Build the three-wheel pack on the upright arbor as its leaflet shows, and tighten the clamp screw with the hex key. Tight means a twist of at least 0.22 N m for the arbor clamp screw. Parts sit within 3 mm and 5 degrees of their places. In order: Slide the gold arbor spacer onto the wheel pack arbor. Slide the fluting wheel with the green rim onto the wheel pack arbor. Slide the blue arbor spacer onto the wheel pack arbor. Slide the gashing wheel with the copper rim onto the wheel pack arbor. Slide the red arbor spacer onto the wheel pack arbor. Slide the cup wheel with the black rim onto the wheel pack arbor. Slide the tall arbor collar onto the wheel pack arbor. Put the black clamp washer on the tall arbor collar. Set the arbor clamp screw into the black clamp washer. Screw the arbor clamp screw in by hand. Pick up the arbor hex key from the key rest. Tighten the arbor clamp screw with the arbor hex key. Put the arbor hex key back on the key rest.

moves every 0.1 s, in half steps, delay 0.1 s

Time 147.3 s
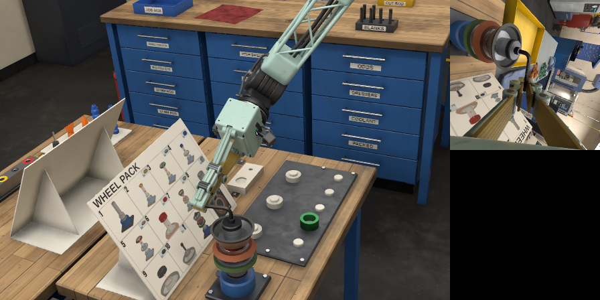C531 R471692514451546426486412454007e591566558

R519500514501528492500
R519500512501526492500
R517502509499522490500
R519500508499524492500
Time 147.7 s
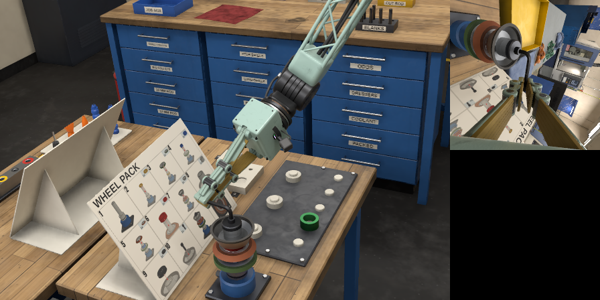C531 R474692518433546442475412459007e599557553

R521500508499526492500
R521500508499526492500
R520502504497524490500
R520502502497522492500
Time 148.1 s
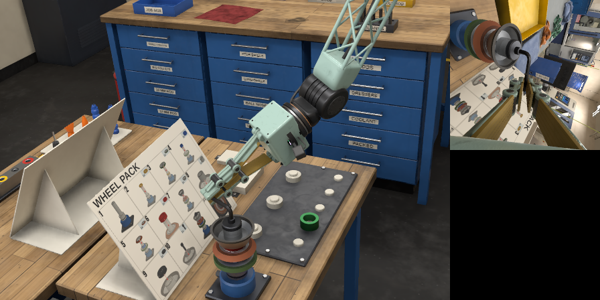C531 R478692521420547463464412467007e605551545

R520502502498524494500
R520502502495524492500
R520502500495520490500
R520500498497522492500
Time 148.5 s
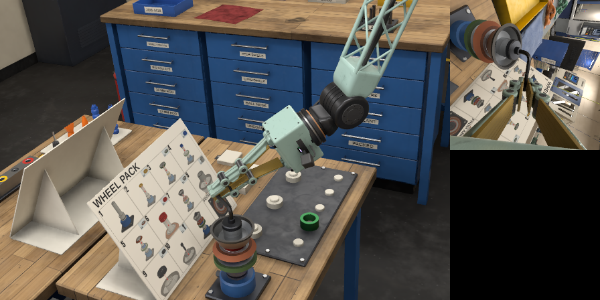C531 R482692523414547482457413477007e608547537

R522500498498526496500
R520502496496524494500
R518502495494522495500
R520502494496522494500
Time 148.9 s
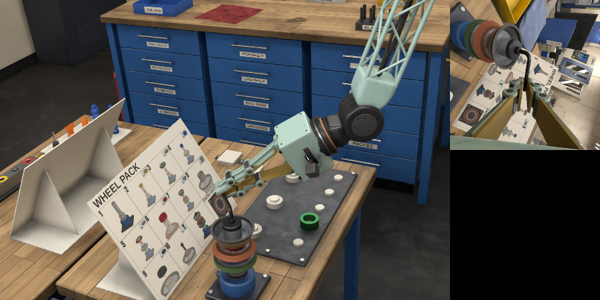C531 R485692523412547500454412486007e610545526

R522502494496526496500
R521502492494526497500
R519502490494522497500
R519502490496524498500
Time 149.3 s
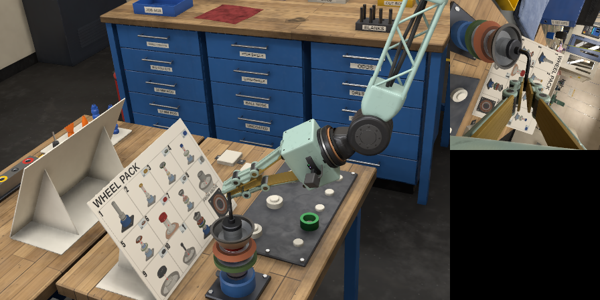C531 R490692523415548522451413498007e612545515

R519502488496526498500
R519502486494526499500
R519502486494526499500
R517502485496526500500
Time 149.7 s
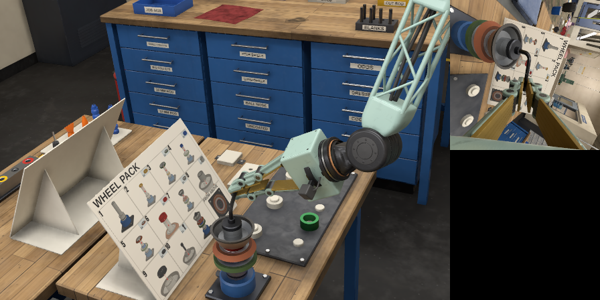C531 R494692522423548542451413510007e612547504

R517502483496528502500
R517502483496528502500
R514502481496528502500
R514502481496528502500
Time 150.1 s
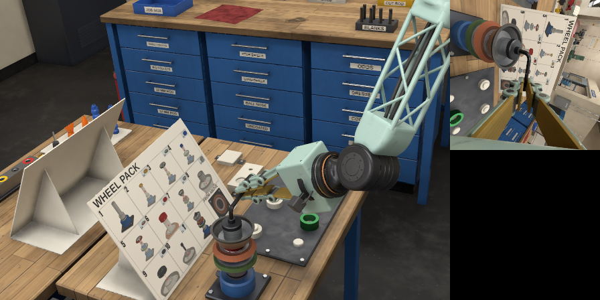C531 R498692520436548560455413522007e611551493

R512502479496528502500
R512502477496528502500
R510502477496528504500
R510502477496528504500
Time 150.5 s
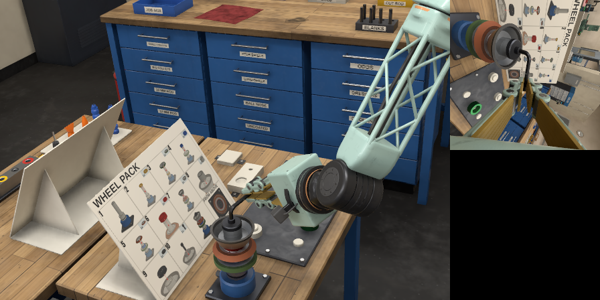C531 R501692517452548573461413532007e607557485

R508502475498528504500
R506502475498530504500
R506502473498530504500
R504502474498530504500
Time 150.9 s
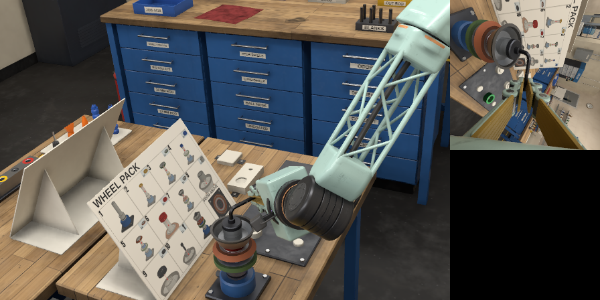C531 R503692513475548584472413541007e601566479

R502502474499528506500
R500502474501528506500
R500502474500530504500
R498504474498530504500
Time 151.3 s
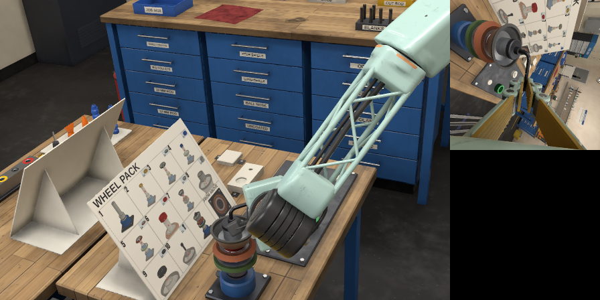C531 R505692509496548588484413547007e593577475

R498504476500526504500
R498504480500520504500
R498504482500516504500
R499502486500510504500
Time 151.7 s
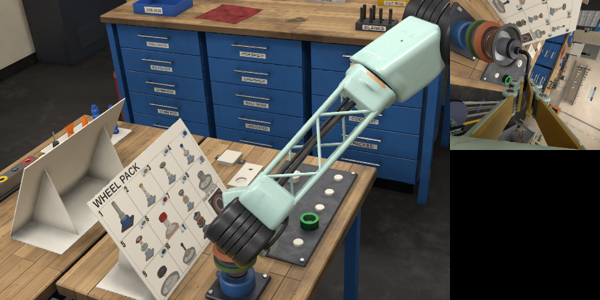C531 R505692505514548587494413549007e585588473

R499502488500508502500
R501502492
hold
hold
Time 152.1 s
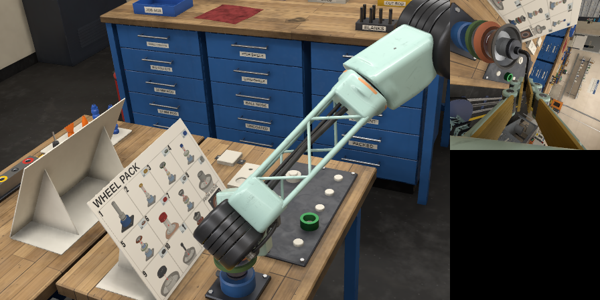C531 R505692504518548586497413549007e582592473

R501502490498506502500
R499502486498512500500
hold
R501502488500506502500
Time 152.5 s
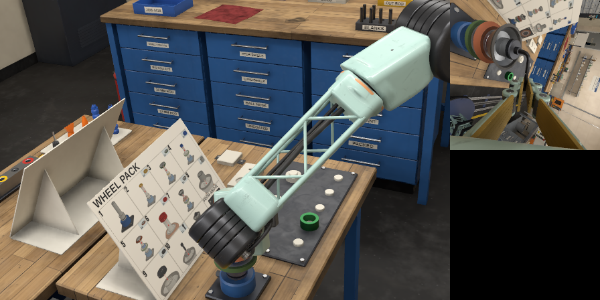C531 R505692504522548585498413550007e581593474

hold
hold
R501502494498492502500
R502502500498482502500
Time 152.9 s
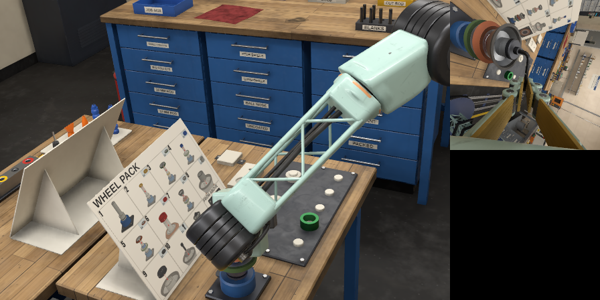C531 R505692504522547585499413549007e580595473

R502500504498480502500
R500498504496484498500
R500496502
R500494500498496498500
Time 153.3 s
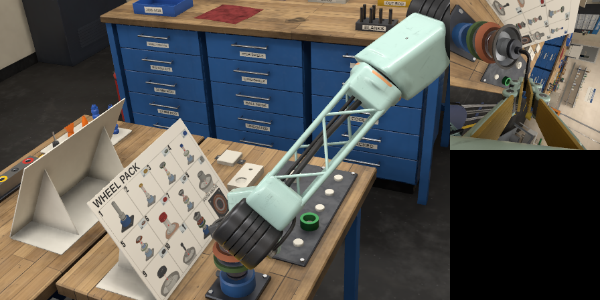C531 R505692505509548587493413549007e586587473

R500494500
R500492500
R500492498
R500492498
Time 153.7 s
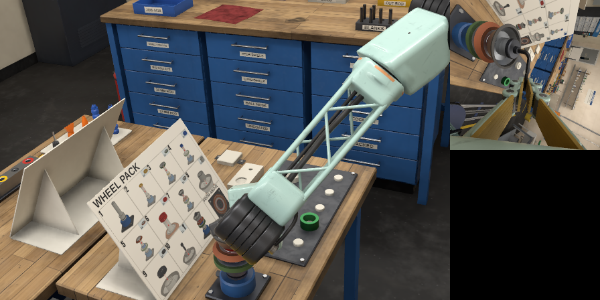C531 R505690505509549587492413549007e587585473

R500494500
hold
hold
hold
R500486500
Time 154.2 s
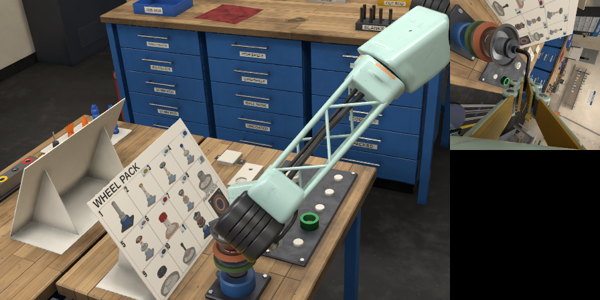C531 R505689505509549587492413549007e587584474

R500472502500498500500
R499460516498490494500
R495460533497482488500
R492478551498476480500
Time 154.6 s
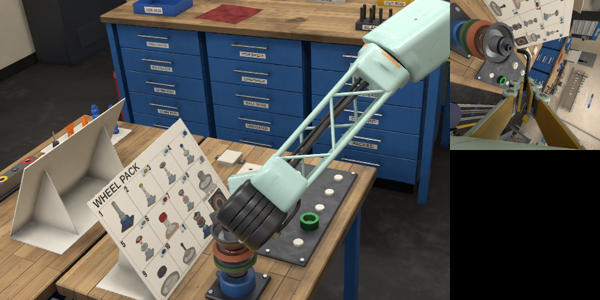C531 R505684507506549587488414549007e589581475

R489502559500474474500
R487518563500472472500
R489518557500472474500
R491514555500472474500
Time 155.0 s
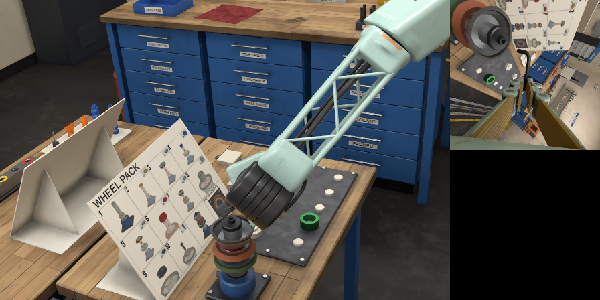C531 R503684518500549587466418546007e592574481

R490516551500470474500
R490516551498470474500
R492514549498472474500
R492514549498472472500
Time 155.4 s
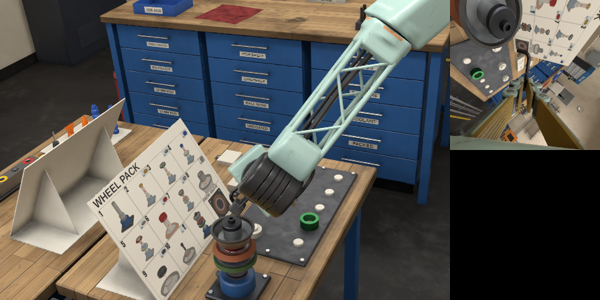C531 R501687529492549587442427536007e593570488

R492514547500470472500
R492512547500470474500
R494512545500470476500
R494512545500472474500
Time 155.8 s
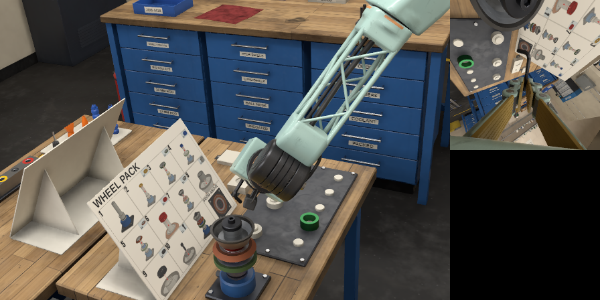C531 R499690539484551584423440522007e595566494

R494514547500472474500
R492512545500472474500
R492512545500470474500
R492512543500470474500
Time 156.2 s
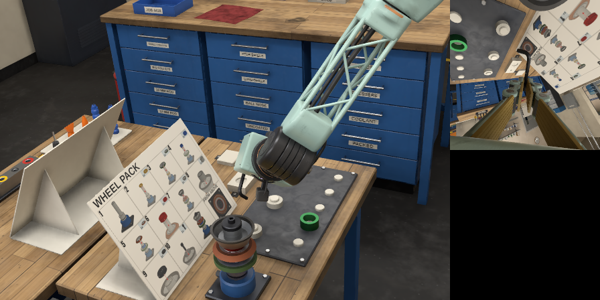C531 R498693550477555580409459502007e596562501

R494512545500470476500
R494512545500468476500
R494510545502468476500
R494510545502468476500
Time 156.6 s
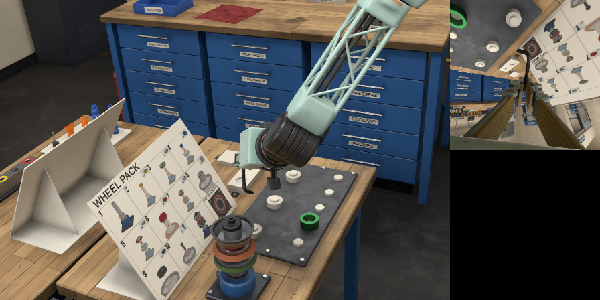C531 R496696558471558576405474484007e598558509

R492512545502470476500
R494512545502470476500
R492510545502468478500
R492510545502466478500
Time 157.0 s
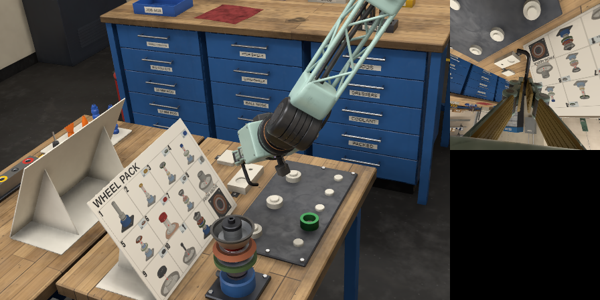C531 R495699568465563569409494460007e600555517

R494512545502466478500
R494512545502468480500
R492512545502468480500
R492512547504466480500
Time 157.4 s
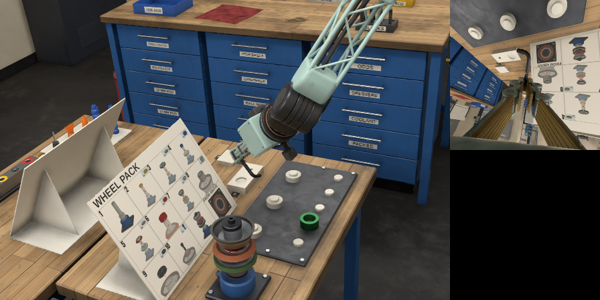C531 R493701578460567562421509440007e601553527

R492512549504466482500
R492510547504466482500
R492510547504466482500
R492512547505464484500
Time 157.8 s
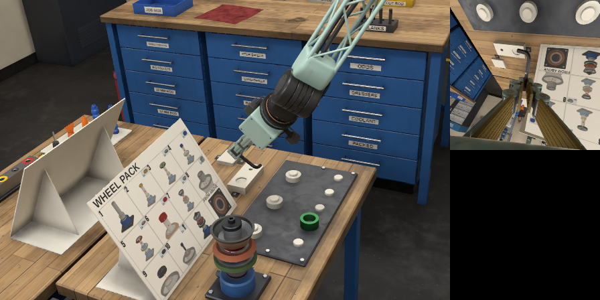C531 R492703586457571556437520425007e603552536

R492514549505464484500
R490514549505464486500
R490512549507464485500
R492512549507464485500
